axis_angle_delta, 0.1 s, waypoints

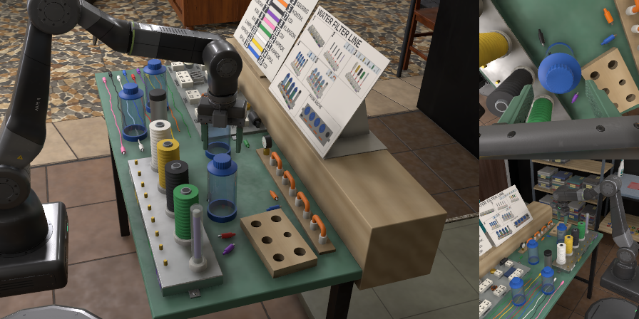R 575 -29 213, 0 1 -100, 93 -36 0, 70. Base. Camera 330 -1166 957, 21 80 -56, 97 -23 2

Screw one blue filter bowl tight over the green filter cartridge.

position: 0.1 0.0 -1.5; rotation: -0.64 -0.04 -0.77 0.6
base: 0.0 0.0 0.0
